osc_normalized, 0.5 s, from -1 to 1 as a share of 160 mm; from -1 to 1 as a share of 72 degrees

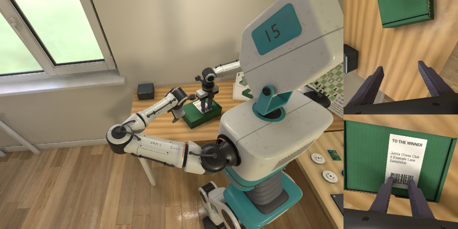R 459 -39 841, 0 0 -100, 3 -100 0, 35. L 467 200 921, 47 1 -88, -88 -2 -47, 80. Base. Camera -160 433 1648, 63 -24 -74, -45 -89 -9

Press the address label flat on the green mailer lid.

[-0.003, -0.027, 0.258, 0.000, 0.000, 0.000, 0.35, 0.000, 0.000, 0.000, 0.000, 0.000, 0.000, -0.25, 0.000, 0.000, 0.000]
